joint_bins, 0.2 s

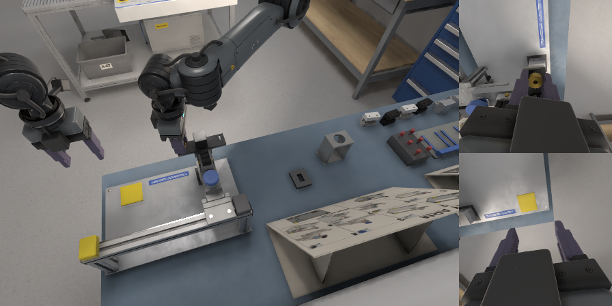R joints -19 46 -10 119 -83 -52 112, 226 -318 1046, 1 0 -100, 0 -100 0, 63. L joints 5 -3 -56 83 -59 -87 8, 217 -100 994, 0 0 -100, -96 29 0, 25. Torso joints 738. Base. Camera 625 -77 1500, -56 15 -82, 28 96 -2

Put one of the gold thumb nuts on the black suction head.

128 128 128 128 128 128 128 174 137 125 124 120 98 135 80 46 128 128 128 128
